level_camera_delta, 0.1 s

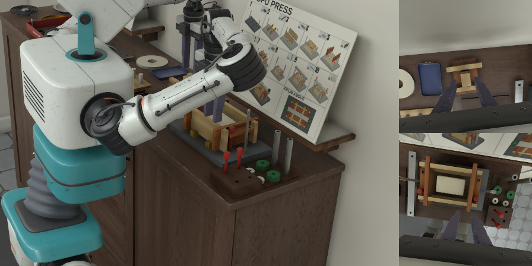R 72 778 1592, 0 100 1, 56 1 -83, 31. L 12 839 2071, 0 100 0, 60 0 -80, 50. Base. Camera 913, 2 46 89, 100 -5 0

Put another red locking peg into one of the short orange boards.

R518506439499500500500 L500500500500500500500 B500500500
